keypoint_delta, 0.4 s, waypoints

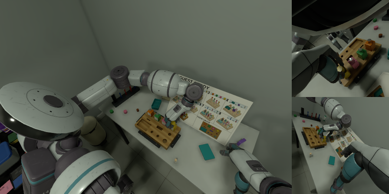R 234 570 108, -1 100 0, 10 0 99, 119, tips 21 -14 152, 30 130 154, 6 130 155. L 74 728 417, 0 100 0, 85 0 53, 19, tips 22 -38 153, 34 -77 154, 8 -78 154. Camera 1634, -10 74 66, 99 13 0

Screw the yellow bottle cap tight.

R500500500t500500500i500500500 L500499501504501502496501497t501501499i500499500m500499500
